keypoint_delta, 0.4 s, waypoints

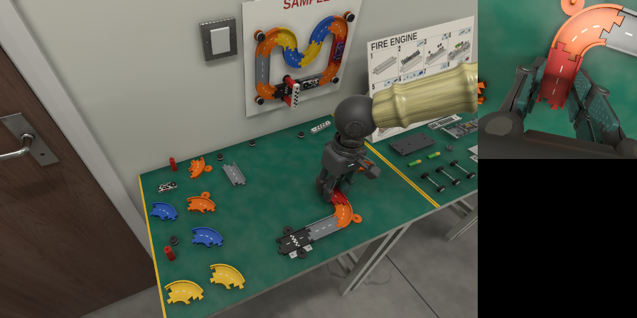R 220 556 416, 0 100 -1, -92 0 -39, 40. Base. Camera 583, -4 72 69, 100 5 0

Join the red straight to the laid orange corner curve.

R500502500496500498504500502
